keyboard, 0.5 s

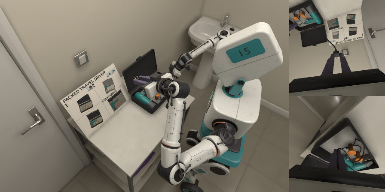R 166 1038 985, -53 85 -3, 4 -1 -100, 3. L -12 633 606, -57 50 65, -76 0 -66, 23. Base. Camera 1106, 2 78 63, 100 -2 0

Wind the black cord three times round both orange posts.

R> d6 r10 w5 k2 q19 j8 x3 L> d9 f3 s7 x23
